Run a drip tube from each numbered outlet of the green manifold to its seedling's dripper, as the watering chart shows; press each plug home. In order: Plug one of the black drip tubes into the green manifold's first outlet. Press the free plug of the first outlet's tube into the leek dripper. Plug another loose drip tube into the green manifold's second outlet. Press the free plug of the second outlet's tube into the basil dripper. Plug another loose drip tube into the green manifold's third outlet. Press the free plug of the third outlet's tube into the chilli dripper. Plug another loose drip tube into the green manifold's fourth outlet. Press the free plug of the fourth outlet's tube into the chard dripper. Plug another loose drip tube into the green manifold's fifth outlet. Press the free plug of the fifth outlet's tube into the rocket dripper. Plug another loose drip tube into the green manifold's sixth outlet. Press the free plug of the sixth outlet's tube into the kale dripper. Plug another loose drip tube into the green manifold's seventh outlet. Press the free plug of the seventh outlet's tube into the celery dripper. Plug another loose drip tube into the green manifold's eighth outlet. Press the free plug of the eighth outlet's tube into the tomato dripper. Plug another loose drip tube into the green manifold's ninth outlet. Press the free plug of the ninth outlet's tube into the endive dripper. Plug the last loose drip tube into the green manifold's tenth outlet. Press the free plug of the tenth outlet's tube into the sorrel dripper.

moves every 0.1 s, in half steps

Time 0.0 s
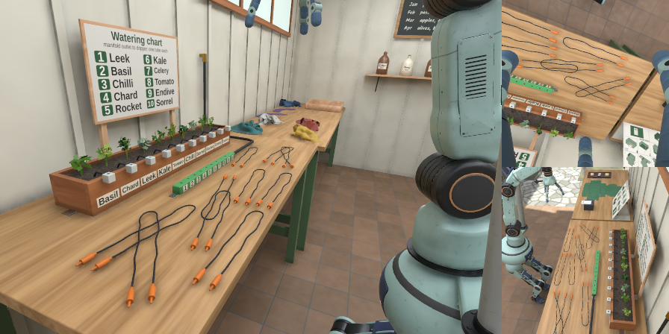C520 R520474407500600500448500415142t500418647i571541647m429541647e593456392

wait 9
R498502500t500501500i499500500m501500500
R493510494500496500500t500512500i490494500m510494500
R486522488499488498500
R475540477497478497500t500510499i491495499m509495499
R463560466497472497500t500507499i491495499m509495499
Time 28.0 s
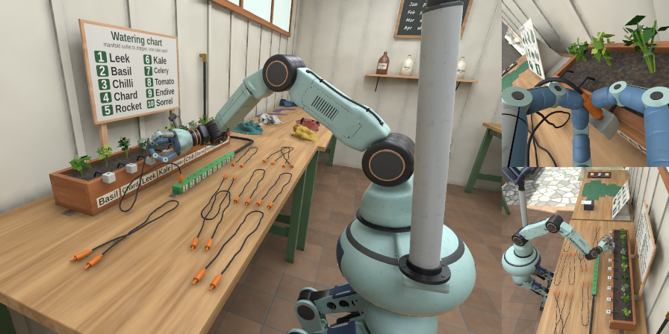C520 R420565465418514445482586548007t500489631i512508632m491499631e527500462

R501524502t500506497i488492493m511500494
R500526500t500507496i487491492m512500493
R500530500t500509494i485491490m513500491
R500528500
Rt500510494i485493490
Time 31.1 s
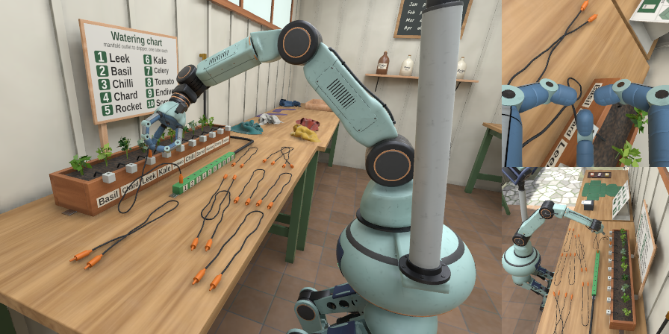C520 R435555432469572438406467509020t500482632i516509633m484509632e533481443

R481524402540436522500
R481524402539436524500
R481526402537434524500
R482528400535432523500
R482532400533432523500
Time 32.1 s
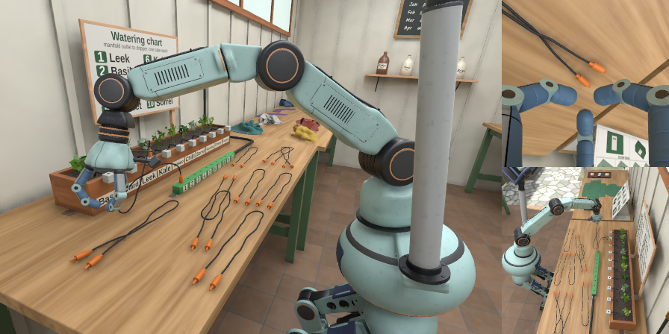C520 R426576380491596475491474404020t500482632i516509633m484509632e517496413

R487570429530442514500
R491574446524452510500
R496558468515470506500
R497540487510484502500
R499520498
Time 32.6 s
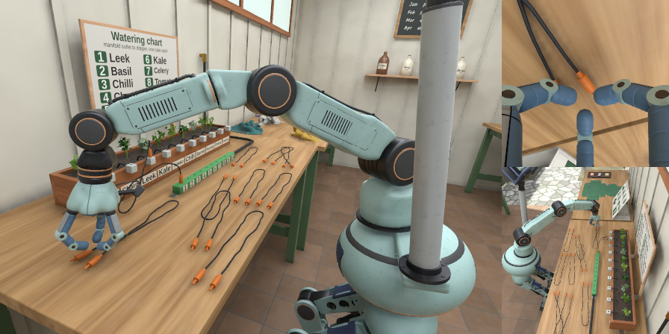C520 R424591370491599488524491403020t500482632i516509633m484509632e511508402

R500506500
hold
hold
R499518504t500496500i504502499m496503500
R496538507
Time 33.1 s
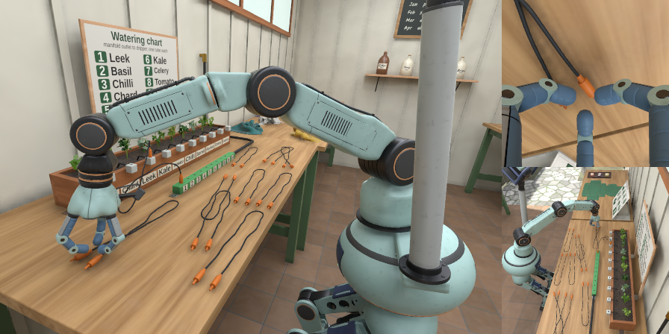C520 R424594371491599488524491403024t500480632i517510632m483510632e511509402

R495546505500498500500i503502500
R496540501
R498526500
hold
Rt500499501
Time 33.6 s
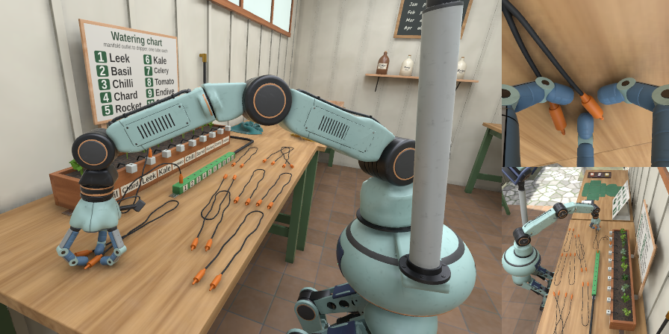C520 R423600371491599488525491404028t500478632i519511632m480511632e509513401

hold
Rt500504501i496497500m504498500
hold
Rt500504501m504498500
Rt500503500i496498500m504497500
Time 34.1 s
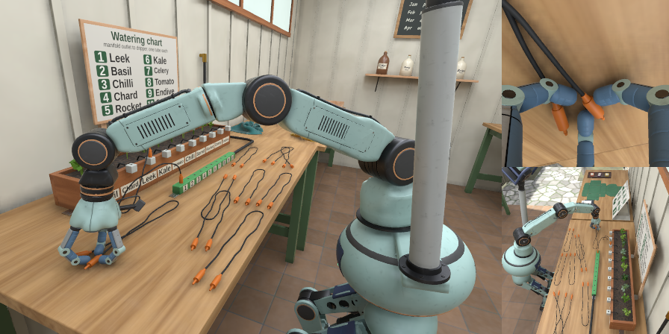C520 R423600371491599489525491403020t500482632i515509632m484509632e509513401

Rt500503500i496498500m504497500
Rt500503500i496498500m504497500
Rt500503501i501500500m500501500
Rt500504501
Rt500502500
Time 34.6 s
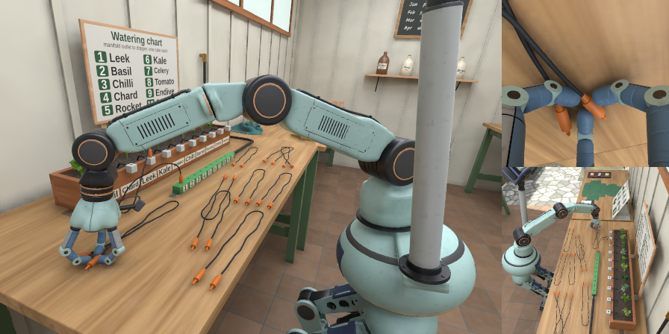C520 R423600371491599488525491404016t500486633i515508633m485508633e509513401

Rt500502498i494497497m506497497
Rt500504496i489494494m511493493
Rt500507495i486492491m514492491
hold
Rt500507496
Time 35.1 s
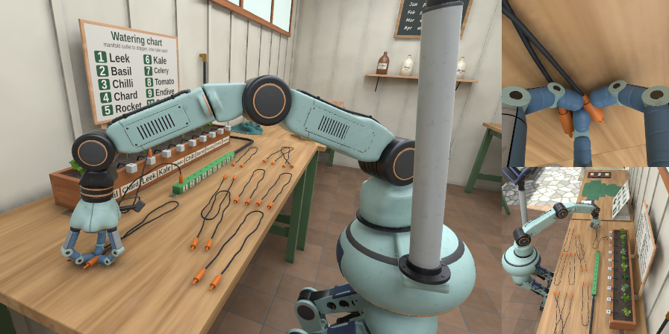C520 R423601371491599488525491404008t500489629i512507631m489501630e509513401

Ri487493492m512498493
hold
hold
Rt500505498i486492492
R500498500498500500500
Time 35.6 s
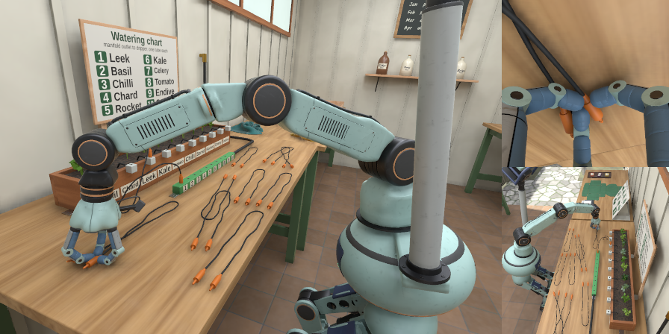C520 R423601371491599488525491404007t500490630i512507632m490501631e509513401

R500488500496506499500
R501472502492514498500t500506497i486492491m512498492
R503446513483526494500
R506428524474540489500
R510420542469554484500
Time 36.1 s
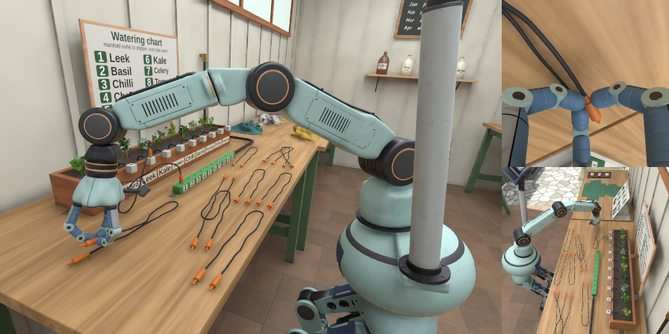C520 R424588374492597475500475403006t500491630i512508633m490500631e511507406

R515426553464562479500t500506497i486490490m513499492
R519438565463564474500
R521448571464562472500
R523458574465562468500
R524466576465562466500
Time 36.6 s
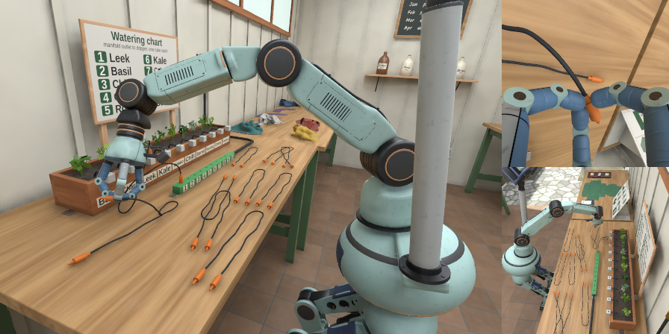C520 R430573392493586449439456434006t500491630i512508633m490500631e518495422

R523474578465560466500
R525478581463558466500
R525482581463558466500
R527486581463558466500
R526488583461556465500
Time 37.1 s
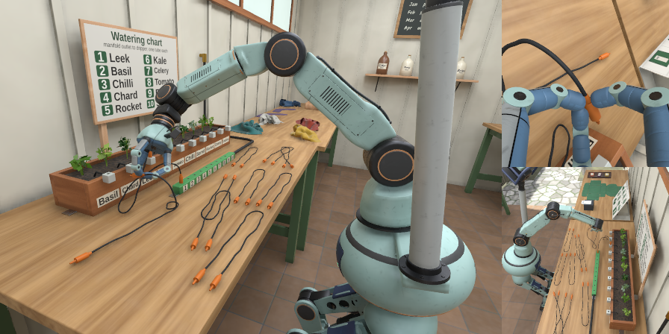C520 R436567413483568429405469493006t500491630i512508633m490499631e524489437

R526492583459556465500
R526494583459556465500
R529496582459554467500
R528498584457554466500
R527500581455554468500
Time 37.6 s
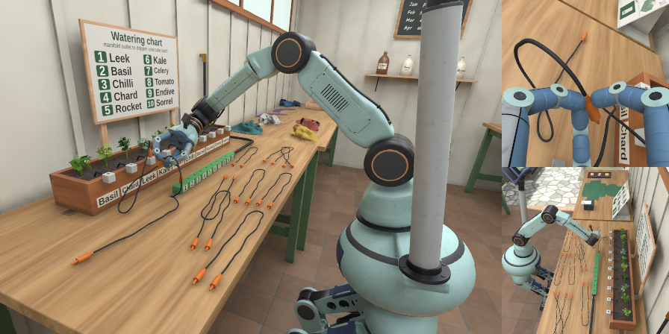C520 R443564436461546420413509548006t500491630i511508633m490499631e531487450

R527504579452552469500
R525506579452552471500
R523510578451550473500
R525516581449550473500
R523524578447550474500
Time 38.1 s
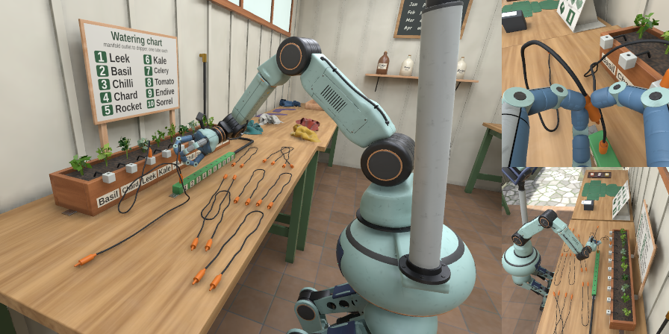C520 R449566458433524430451557566006t500492630i511508633m490499631e536488461

R518534575446548476500
R511550563449540481500
R506558549456532485500
R499552529472520489500
R498536510485508492500
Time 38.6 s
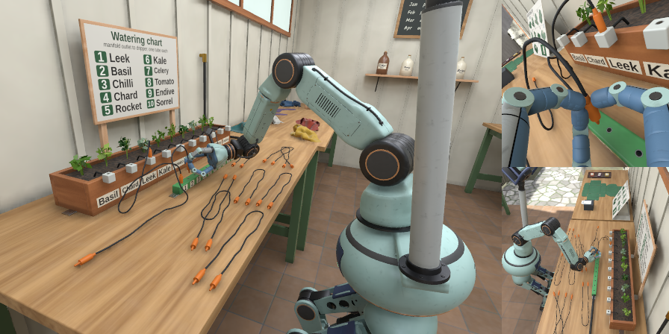C520 R450579472418512444479585549006t500492630i511508633m490499631e535498470

R498518500
R498506500500502500500
hold
hold
hold
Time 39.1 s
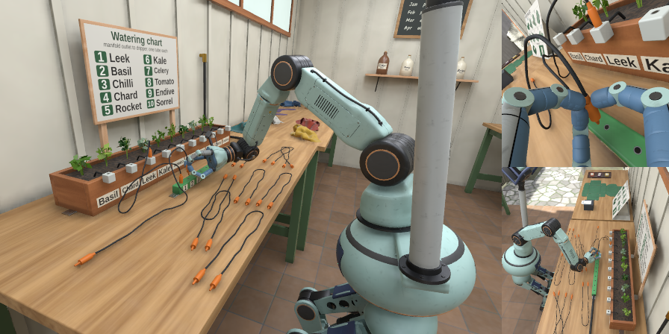C520 R450580472417512445480585548006t500492630i511508633m490499631e534499471

R500502502505500503500
R501506502509498506500
R501510504511498507500
R499510504511500505500
R498510501505500503500
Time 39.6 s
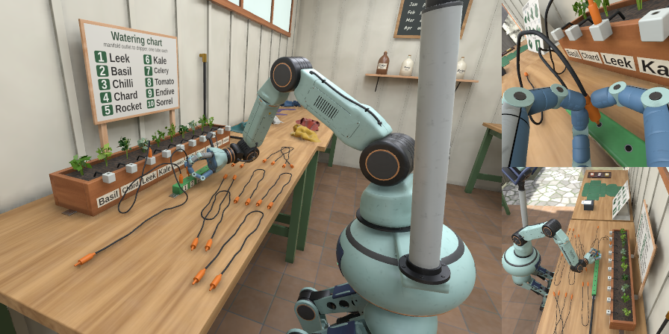C520 R450582472417512446476580555006t500492630i511508633m490499631e533500471

R499510498
R497508495
R497506495
R500510498
R502514500
